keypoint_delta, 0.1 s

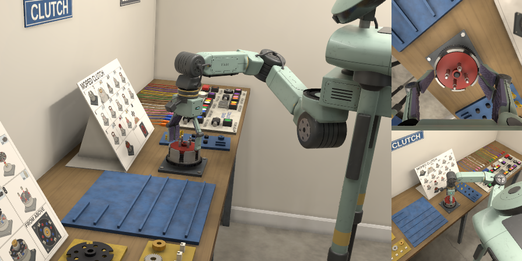R -1 522 1421, 0 100 0, -73 0 69, 94. Base. Camera 1426, 2 32 95, 100 -6 0

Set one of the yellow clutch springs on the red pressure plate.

R499479502498500498502500502 B500500500
